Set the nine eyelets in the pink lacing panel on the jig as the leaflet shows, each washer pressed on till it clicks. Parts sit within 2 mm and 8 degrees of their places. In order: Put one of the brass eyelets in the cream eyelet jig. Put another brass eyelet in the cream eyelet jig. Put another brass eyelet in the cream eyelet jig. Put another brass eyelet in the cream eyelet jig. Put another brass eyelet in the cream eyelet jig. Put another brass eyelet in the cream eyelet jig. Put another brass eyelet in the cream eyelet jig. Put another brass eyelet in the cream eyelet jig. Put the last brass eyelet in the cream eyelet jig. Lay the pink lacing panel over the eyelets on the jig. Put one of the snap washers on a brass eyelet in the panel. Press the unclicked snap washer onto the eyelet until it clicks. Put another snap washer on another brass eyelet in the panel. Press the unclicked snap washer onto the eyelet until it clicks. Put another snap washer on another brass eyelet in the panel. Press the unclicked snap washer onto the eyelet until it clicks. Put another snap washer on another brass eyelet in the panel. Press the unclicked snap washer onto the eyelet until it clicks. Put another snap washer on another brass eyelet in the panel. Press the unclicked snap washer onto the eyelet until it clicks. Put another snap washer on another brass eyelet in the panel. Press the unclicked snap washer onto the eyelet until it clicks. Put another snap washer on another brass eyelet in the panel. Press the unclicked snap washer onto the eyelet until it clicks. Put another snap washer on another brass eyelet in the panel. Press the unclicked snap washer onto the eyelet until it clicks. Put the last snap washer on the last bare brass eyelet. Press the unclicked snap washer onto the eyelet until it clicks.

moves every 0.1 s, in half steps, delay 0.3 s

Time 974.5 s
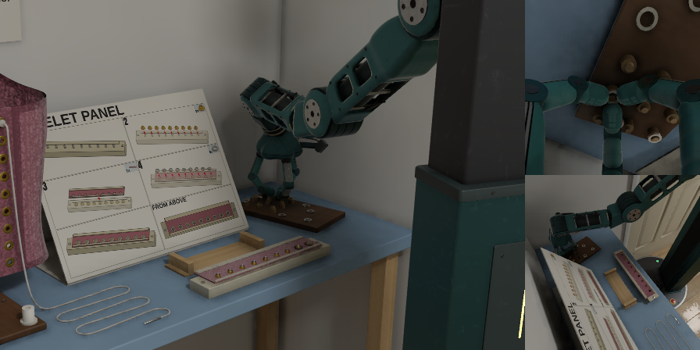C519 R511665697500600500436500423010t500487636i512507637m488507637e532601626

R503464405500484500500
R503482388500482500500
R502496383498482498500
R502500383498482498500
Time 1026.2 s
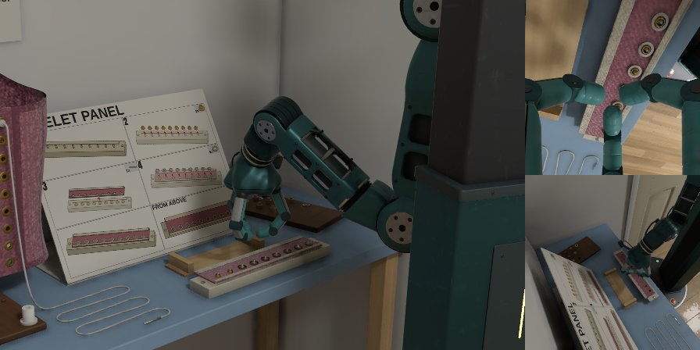C519 R498654613500600499547500412018t500482636i515508636m485509636e557630572

R539500606502540500500
R539502606502540500500
R541502606502538498500
R541500606502538498500
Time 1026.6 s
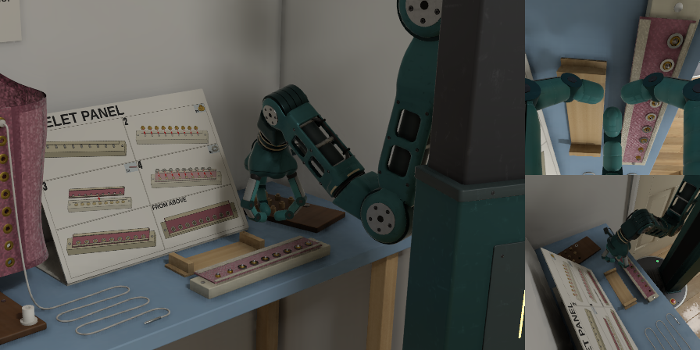C519 R507654635499600499521499402019t500482636i515509636m484509636e553629580

R539500606502540500500
R539500606502540500500
R539500606502540500500
R540502604502538500500
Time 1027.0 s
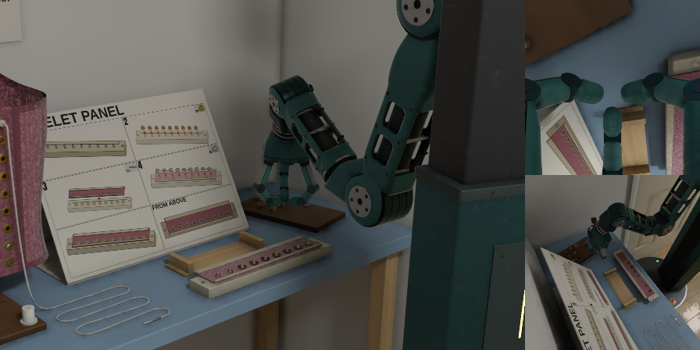C519 R515654657500600499493499400019t500482636i515509636m484509636e548626592

R537512600502536500500
R533524589502536500500
R523536565502530500500
R513540538502522500500
